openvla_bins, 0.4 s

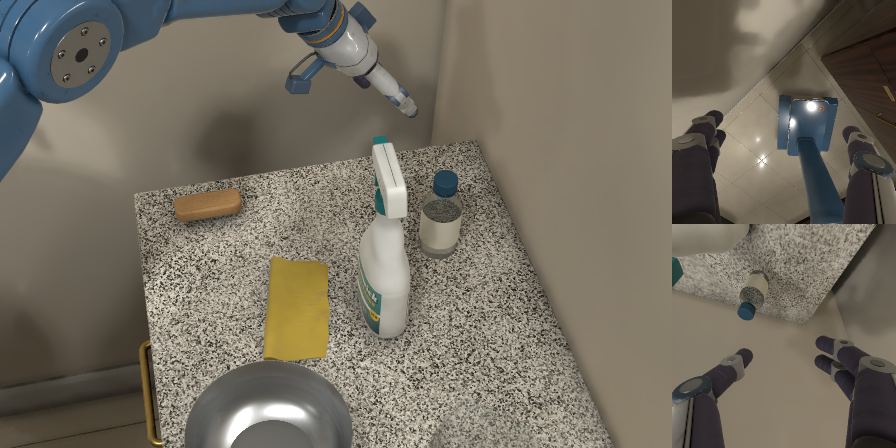R 64 -168 1184, 50 37 78, -53 -58 62, 69, tips 0 -44 146, 12 42 146, -12 42 146. L -625 -165 1257, 0 65 76, 84 41 -34, 126, tips 0 75 145, 12 -74 147, -12 -74 147. Camera 1045, 0 -64 -76

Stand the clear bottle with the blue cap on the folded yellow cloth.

140 166 165 142 184 174 141 128 128 128 128 128 128 128 128 128 128 128 128 128 128 128 255 128 128 128 128 128 128 128 128 128
